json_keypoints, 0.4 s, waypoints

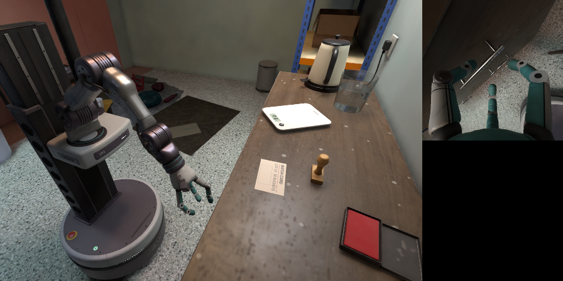R 590 -82 125, 59 -9 -81, -79 -26 -55, 55, tips 0 -35 123, 29 17 123, -29 17 123. Camera 785 -433 654, -33 73 -60, 91 41 -1
{"arm": {"points": [519.3, -70.9, 221.7, 619.3, -72.3, 145.5, 559.9, -91.7, 104.6], "thumb": [0.0, -34.5, 122.9], "index": [29.3, 16.9, 122.9], "middle": [-29.3, 16.9, 122.9]}}

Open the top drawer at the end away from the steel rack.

{"arm": {"points": [537.0, -68.1, 189.4, 637.0, -69.0, 113.3, 577.6, -88.4, 72.3], "thumb": [0.0, -34.5, 122.6], "index": [29.7, 16.9, 123.0], "middle": [-29.7, 16.9, 123.0]}}
